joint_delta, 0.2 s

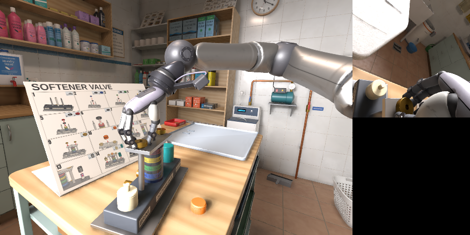R joints 124 53 65 112 -67 -49 -7, 466 -58 150, 0 -2 -100, 51 86 -2, 18, tips 14 25 104, 19 56 105, 3 55 106, -11 50 102. Torso joints 725. Base. Camera 232 201 271, 50 -85 -19, -86 -51 3

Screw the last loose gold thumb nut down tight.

R604465410586279514978485t501516495i499490497m501491497r500500500 B500500500
